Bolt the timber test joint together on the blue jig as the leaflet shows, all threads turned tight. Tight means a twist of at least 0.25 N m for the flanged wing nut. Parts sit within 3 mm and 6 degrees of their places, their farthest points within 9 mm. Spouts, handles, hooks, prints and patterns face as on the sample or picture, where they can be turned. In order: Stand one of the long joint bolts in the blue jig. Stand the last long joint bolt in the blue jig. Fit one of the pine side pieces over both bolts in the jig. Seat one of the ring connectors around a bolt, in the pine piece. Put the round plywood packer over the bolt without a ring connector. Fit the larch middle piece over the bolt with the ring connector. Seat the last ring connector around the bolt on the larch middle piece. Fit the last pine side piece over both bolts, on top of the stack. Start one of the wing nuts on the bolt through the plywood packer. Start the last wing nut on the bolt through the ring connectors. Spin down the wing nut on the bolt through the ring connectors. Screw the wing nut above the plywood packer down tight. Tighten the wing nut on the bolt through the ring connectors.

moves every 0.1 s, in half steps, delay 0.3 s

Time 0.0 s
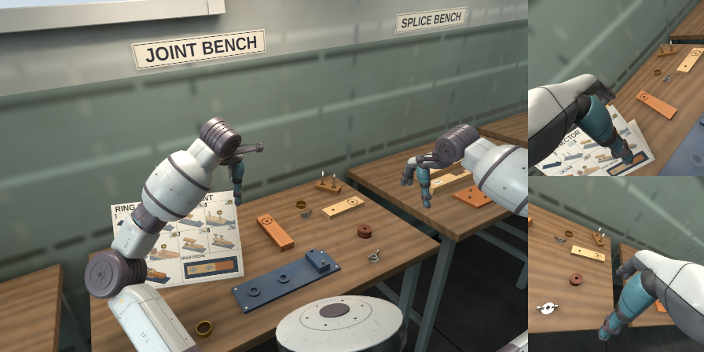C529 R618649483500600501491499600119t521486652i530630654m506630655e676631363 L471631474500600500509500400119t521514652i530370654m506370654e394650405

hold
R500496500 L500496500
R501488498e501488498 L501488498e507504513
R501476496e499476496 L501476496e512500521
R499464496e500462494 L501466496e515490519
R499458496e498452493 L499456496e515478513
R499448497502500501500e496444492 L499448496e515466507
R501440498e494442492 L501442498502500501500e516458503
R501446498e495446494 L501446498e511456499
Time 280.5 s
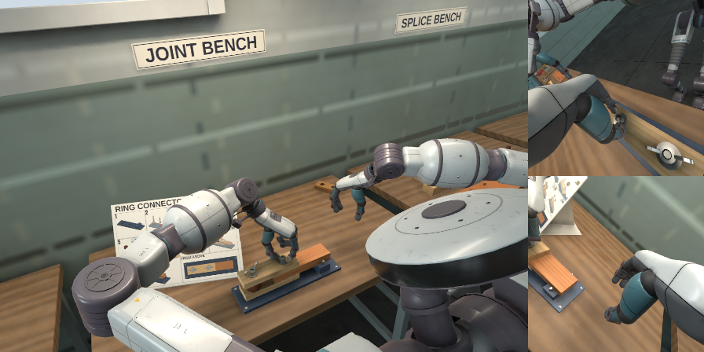C529 R562666485500600500433500574060t522517654i534598655m509598655e693618443 L503681450501600501401501511018t526469653i522415655m509446593e415624363

L498498496500494500500t497488497i502512497
Lm500500496
Lt497490498m500500496
L498498499500508500500m500500496
L497498497500522500500
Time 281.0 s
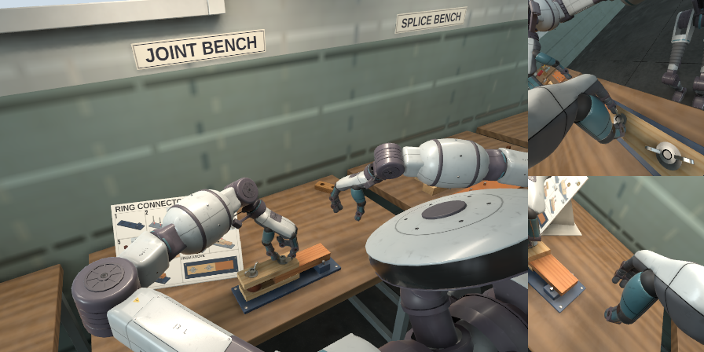C529 R562666484500600500433500574060t522517654i534598655m509598655e693618442 L503681449501600501400501509014t525466652i523416655m509447589e415623363

L498498499500534500500t496493499i501510498m500500496
L500500497500542500500t495495499i502510498m500500496
L500500500500496500500i501510498m500500496e498496496
Lm500499497e491490482
L497498495
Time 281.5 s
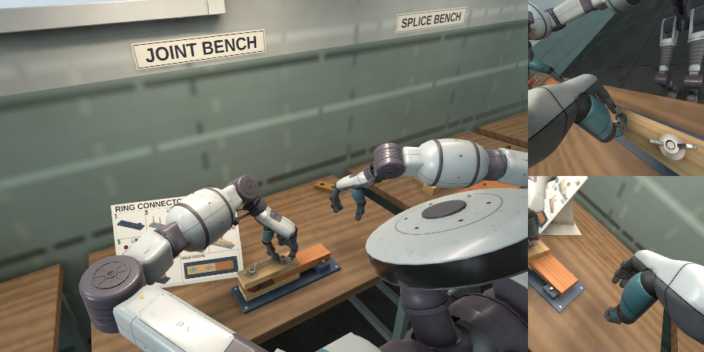C529 R562666484500600500433500574060t522517654i534598655m509598655e693618442 L503681450501600501403501524013t530464653i522415655m509446583e417625366

Lm500498498
hold
Lt495496499i501506499
L500498497500516500500t495498499i501504499m500500501
L500500497500532500500t495499500i501503500m500501503
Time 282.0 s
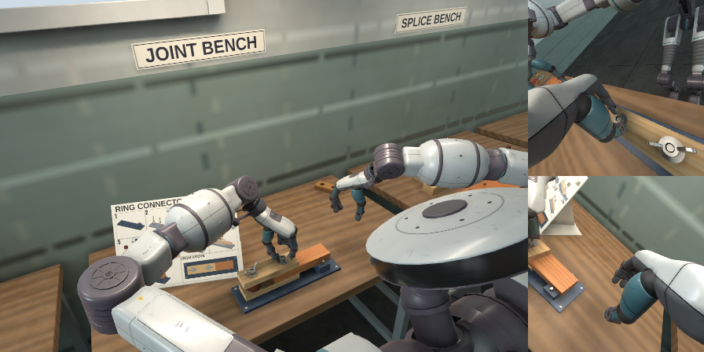C529 R562666484500600500433500574060t522517654i534598655m509598655e693617442 L503681450502600501402502518013t527465653i523417655m509445579e416625365

L500500500500540500500t494500500i500503499m500501505
L500500497499540502500t492501500m500501506
L500500497500488500500t490501500m500500505e495496491
Lm500500504
Lm500500503
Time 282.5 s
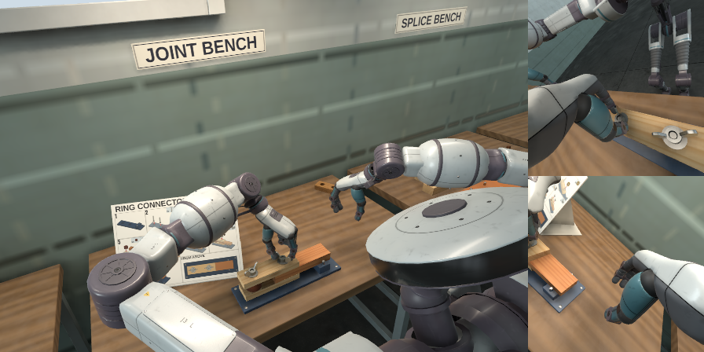C529 R562666485500600500433500574060t522517654i534598655m509598655e693617442 L503681450502600501407502536014t532464653i522415655m509445582e419627369

hold
hold
L500500500500518500500t495499500
L500500500500534500500
L501500498500542500500t494498499m500500499
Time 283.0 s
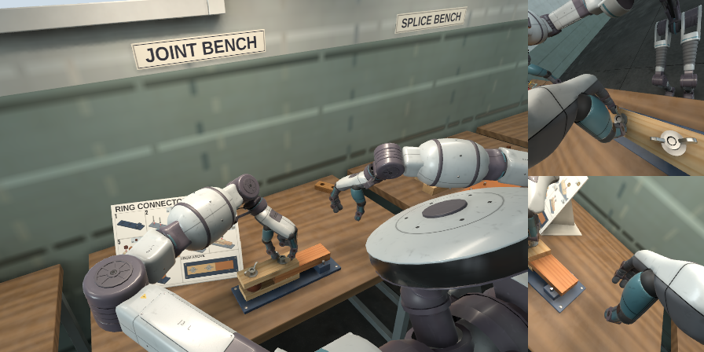C529 R562666484500600500433500574060t522517654i534598655m509598655e693617442 L503681450502600501404502527015t527466653i523417655m509446588e418626367

L500500497499540502500e522502533
L498500499500486500500
hold
Lt489498500
hold
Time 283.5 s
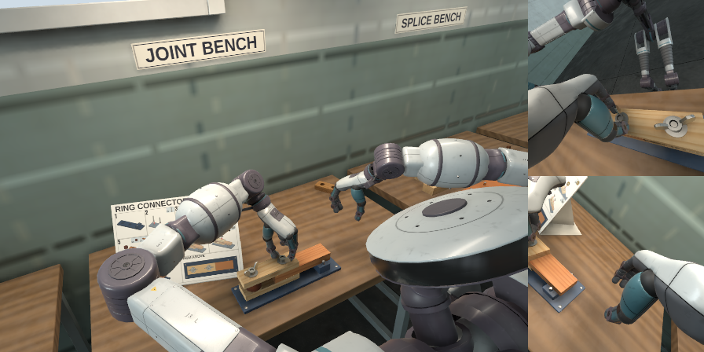C529 R562666485500600500433500574060t522517654i534598655m509598655e693617443 L504681451503600501413502548015t534466653i522415655m509446587e421628373

hold
L502500501500500500500t494497499i501506499m500500499
Li501505499m500500498
hold
Lm500500498
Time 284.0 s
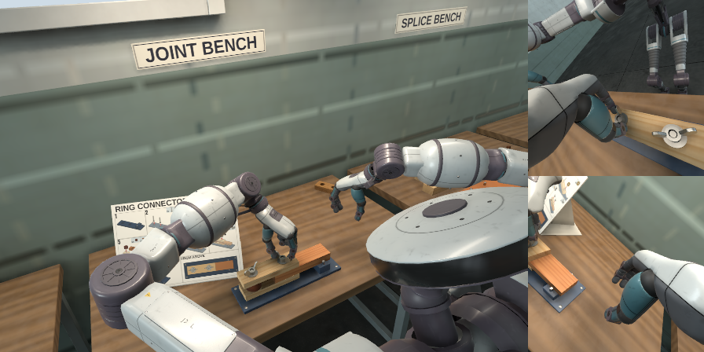C529 R562666484500600500433500574060t522517654i534598655m509598655e693617443 L503680450503600501407502536014t529466653i523416655m509446587e419628370

L502500501500494500500t493498500i500503500
L502500501500468500500t493506500i500496500m500500502
L500492500500454500500t493516500i499485500m500502505e477484458
L500474500500468500500t495521500i499480500m500502505
L501450498t497518500m500499506
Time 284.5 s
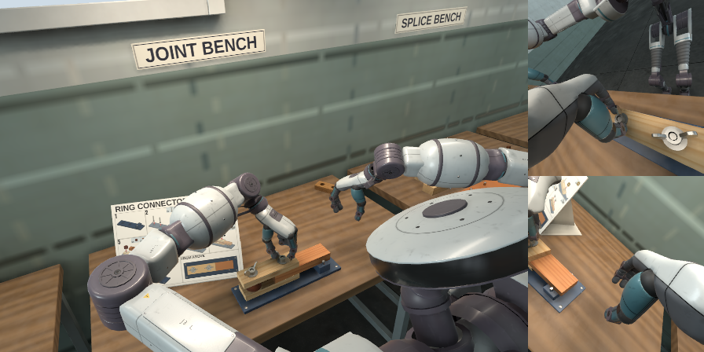C529 R562666484500600500433500574060t522517654i534598655m509598655e693617443 L503680450503600501405502531014t528466653i523417655m509446584e419628369

Re500502500 L504428495t499509500e501470493
L509414486e500460490
L518416465e495458478
L524430452t500499500e495466478
L521452455e494478479
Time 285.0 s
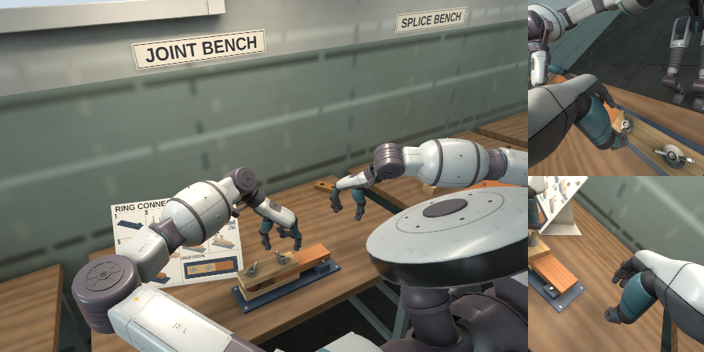C529 R562666484500600500433500574060t522517654i534598655m509598655e693617442 L504669450502600502401502512046t521488653i522397655m509446592e416623363

L516470471e496486486
L507488488
hold
L499500502
hold
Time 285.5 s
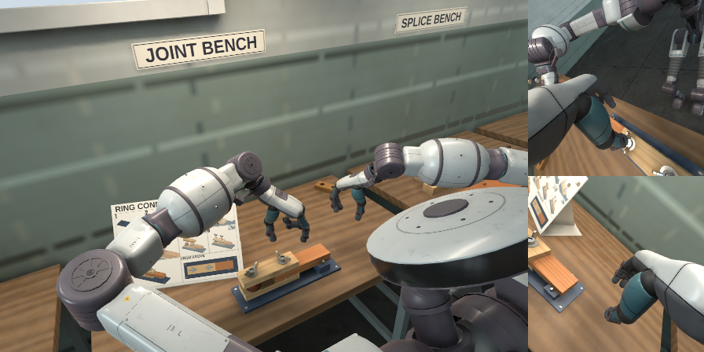C529 R562666484500600500433500574060t522517654i534598655m509598655e693617442 L508655440502600502401502512046t521487653i522397655m509445593e415614359

hold
hold
hold
hold
hold
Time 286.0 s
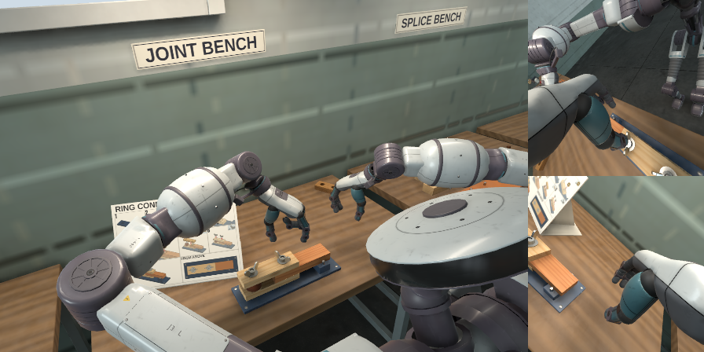C529 R562666484500600500433500574060t522517654i534598655m509598655e693617442 L508655440502600502401502512046t521487653i522397655m509445593e415615359

hold
hold
hold
hold
hold
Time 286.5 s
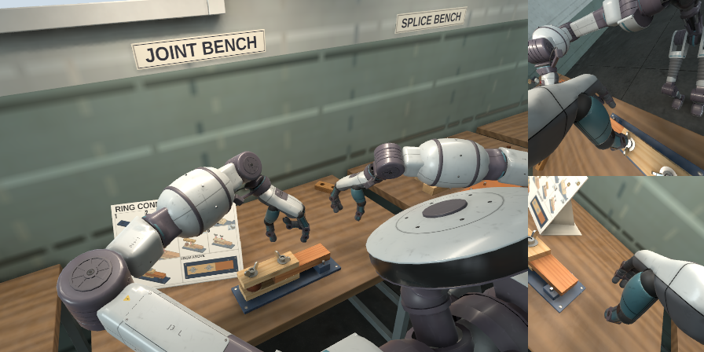C529 R562666484500600500433500574060t522517654i534598655m509598655e693617442 L508655440502600502401502512046t521487653i522397655m509445593e415615359

done
